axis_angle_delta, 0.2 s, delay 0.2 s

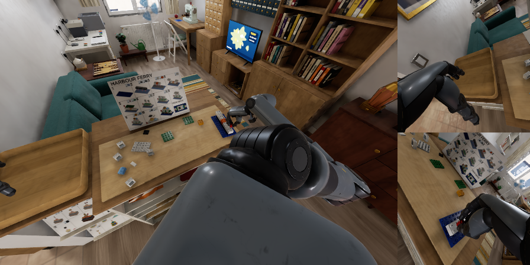R 204 -600 103, 1 0 -100, 100 -10 1, 4, tips 17 36 123, 25 61 125, 6 53 124, -14 43 56. L 596 107 312, 0 0 -100, -100 0 0, 96, tips 17 13 122, 29 -106 123, 6 -107 125, -18 -107 121. Base. Head -58 51. Camera 90 -64 657, 34 -53 -78, -85 -53 0

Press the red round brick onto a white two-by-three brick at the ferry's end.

right position: -0.9 -0.3 -1.1; rotation: -0.16 0.44 -0.89 0.7; gripper: 0.0; thumb: 0.1 1.4 -0.5; index: -0.1 -1.0 -0.3; middle: 0.0 -0.5 -0.2; ring: 0.0 0.0 0.0
left position: 0.0 0.0 0.0
base: 0.0 0.0 0.0
